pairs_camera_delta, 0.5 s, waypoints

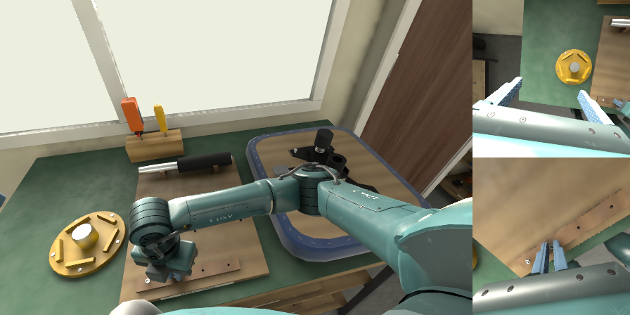R -136 256 491, 0 74 67, 98 12 -14, 11. L -441 63 341, -19 56 81, 98 6 19, 110. Base. Head -23 42. Camera 551, 0 -75 -66

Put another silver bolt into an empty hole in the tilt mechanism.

R: position x=+3 y=-8 z=-5 grip=-10 | L: rotation rx=+0.1 ry=+0.0 rz=+0.1
